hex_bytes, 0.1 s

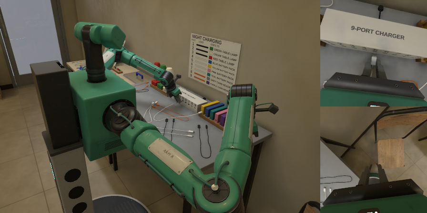R 323 507 690, 25 97 0, -2 0 -100, 25. L 129 675 1426, 42 87 27, 54 0 -84, 15. Base. Camera 723, 0 45 89, 100 -1 0

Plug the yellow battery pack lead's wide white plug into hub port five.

800800800800800800C5C833803816800800800FFF800800800
